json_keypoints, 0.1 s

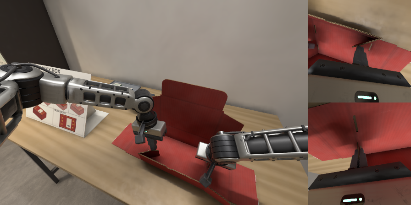R 447 -110 33, 42 -7 -90, 15 99 0, 2. L 421 105 70, -5 -17 -98, 16 97 -18, 0. Base. Camera 122 23 509, 78 21 -59, 26 -97 0
{"right": {"points": [396.9, -101.8, 141.9, 445.7, -120.8, 33.4, 449.1, -98.7, 33.4]}, "left": {"points": [426.1, 125.5, 188.3, 422.1, 114.3, 68.5, 418.9, 94.9, 72.1]}, "base": [0.0, 0.0, 0.000]}

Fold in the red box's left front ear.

{"right": {"points": [399.2, -104.2, 129.3, 446.0, -121.4, 19.7, 448.8, -101.6, 19.6]}, "left": {"points": [465.1, 150.2, 195.5, 471.2, 125.8, 77.7, 468.2, 106.8, 83.2]}, "base": [-0.1, 0.0, 0.000]}
